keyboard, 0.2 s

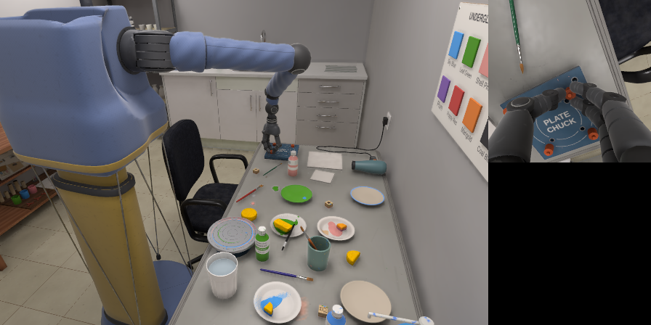R 135 834 1666, 0 100 -1, -72 0 70, 6, tips 0 -18 176, 15 9 176, -15 12 177. Base. Camera 1605, -2 48 88, 100 4 0

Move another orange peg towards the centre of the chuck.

> a1 f6 s2 x6
